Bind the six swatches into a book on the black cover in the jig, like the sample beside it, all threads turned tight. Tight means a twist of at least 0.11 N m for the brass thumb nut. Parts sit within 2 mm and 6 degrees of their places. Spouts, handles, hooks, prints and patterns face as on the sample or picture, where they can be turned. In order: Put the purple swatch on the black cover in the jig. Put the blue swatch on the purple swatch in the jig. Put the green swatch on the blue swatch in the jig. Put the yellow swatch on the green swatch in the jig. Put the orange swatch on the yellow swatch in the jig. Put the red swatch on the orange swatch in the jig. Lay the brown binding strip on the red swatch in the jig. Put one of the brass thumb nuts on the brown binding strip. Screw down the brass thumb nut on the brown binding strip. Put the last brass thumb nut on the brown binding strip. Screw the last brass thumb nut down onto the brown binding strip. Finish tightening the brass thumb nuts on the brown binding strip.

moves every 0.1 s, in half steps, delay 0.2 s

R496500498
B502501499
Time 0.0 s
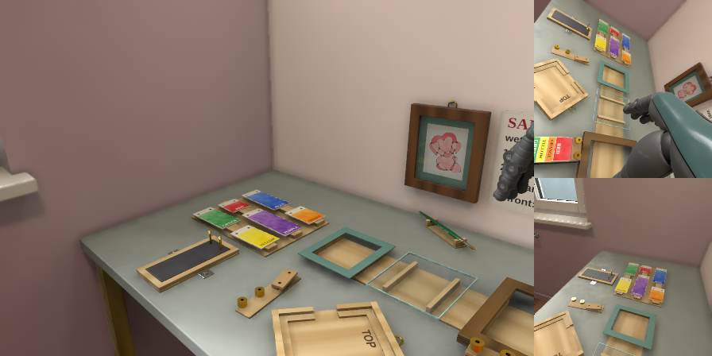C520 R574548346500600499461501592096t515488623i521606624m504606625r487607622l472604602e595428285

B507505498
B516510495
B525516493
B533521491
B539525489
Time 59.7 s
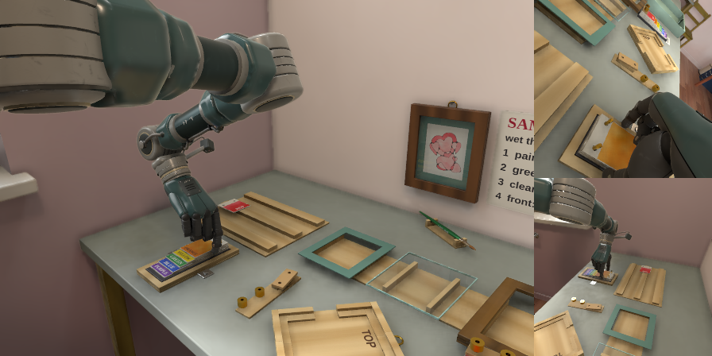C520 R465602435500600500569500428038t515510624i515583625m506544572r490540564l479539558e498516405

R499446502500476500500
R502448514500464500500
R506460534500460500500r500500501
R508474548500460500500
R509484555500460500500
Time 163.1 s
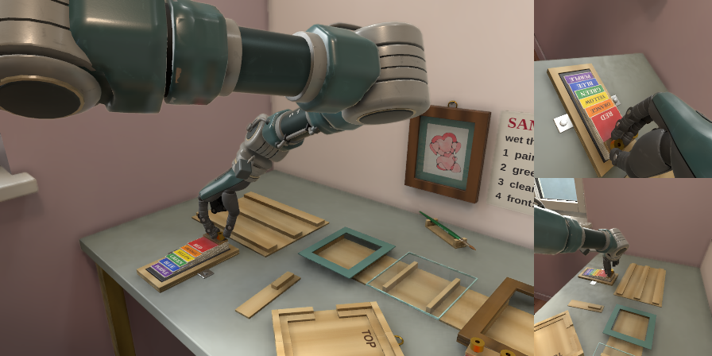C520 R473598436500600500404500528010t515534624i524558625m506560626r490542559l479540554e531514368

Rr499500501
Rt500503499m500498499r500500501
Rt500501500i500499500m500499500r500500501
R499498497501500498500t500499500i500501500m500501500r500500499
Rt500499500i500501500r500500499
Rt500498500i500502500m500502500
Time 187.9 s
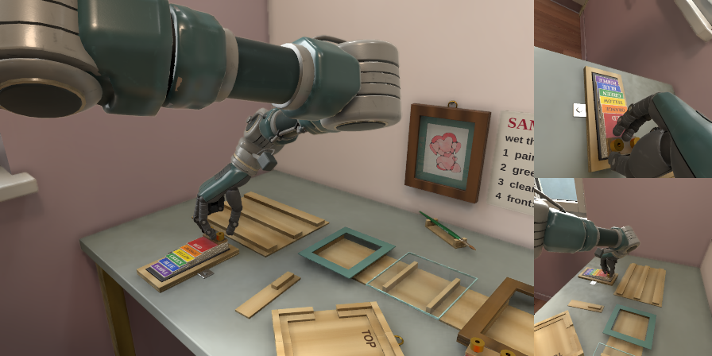C520 R474598436500600500404500472020t515529624i524564625m507565625r490541562l478540556e525519377

R496500498501386498500r499500502e436506567
R496500498502386496500
R498498499502386496500r500499501l501499501
R499498497501386498500r500499501
R499498497501386498500
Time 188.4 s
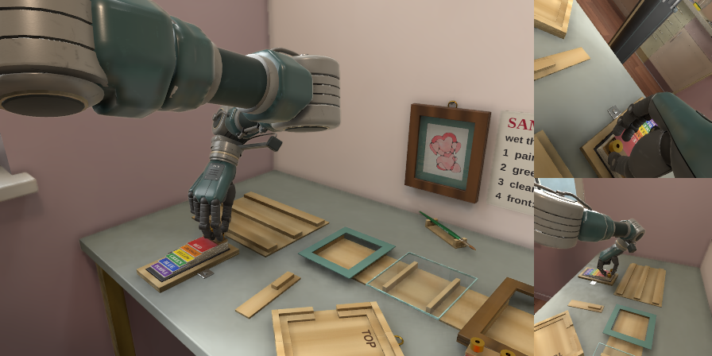C520 R473597437499600501470500404020t515529624i524564625m507565625r490541565l478540559e511522394

R498500499501386498500
R496500498502386496500
R496500498503386499500
R496498498503386499500
R497498496501388498500e523474489
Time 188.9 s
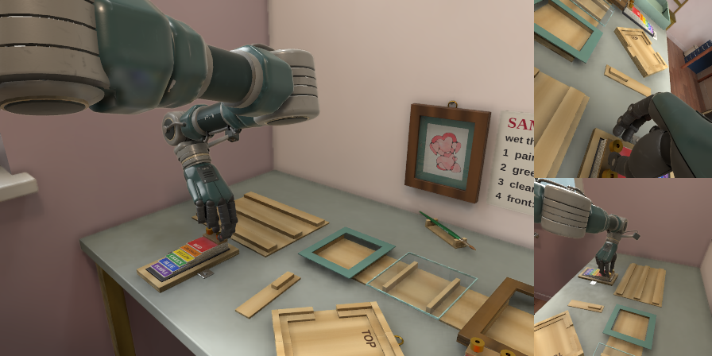C520 R473597437500600500564500423020t515529624i524564625m507565625r490540566l479539559e505521399

R497500496501388498500
R497500496501388498500
R499500497503388499500
R499498497502388501500
R499498497502388501500
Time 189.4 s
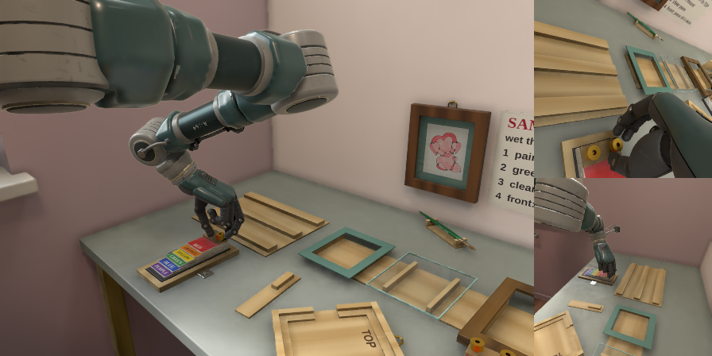C520 R473597437500600500599500512020t515529624i524564625m507565625r490540566l479539559e511515395

R499498497502388501500
R499498497502388501500e560472423
R500498496502388501500
R501496498502388501500
R503496499504408502500t500505500i500496500m499495500
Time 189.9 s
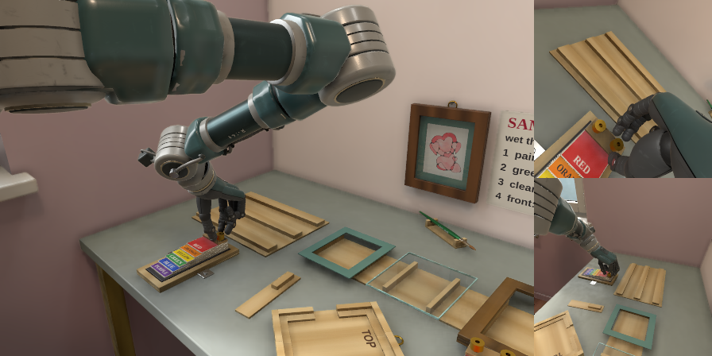C520 R472597437500600499545501589020t515529624i524564625m507565625r490540566l479539559e525509380

R502500501504448502500
R500504500i500496500m500495500
Ri500499500m500499499
Rt500504499i499499500m500498499r500500498l500500498
Rt500503499r500500497
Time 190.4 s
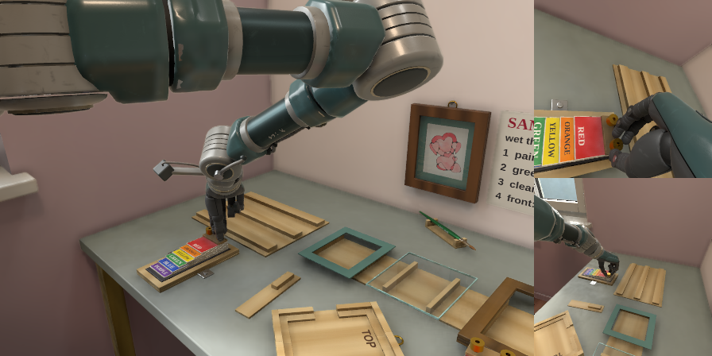C520 R472598436500600500484500599012t515533624i524560625m506560625r490540566l479539559e532506368

R498500499500520500500t500504499l501500497
R498502499498562499500t500503499i500498499r500501497e482504538
R496504500498598499500l500501498
R497502501498614499500
R498502499498616499500t502504499m500498499r500501499l500501499
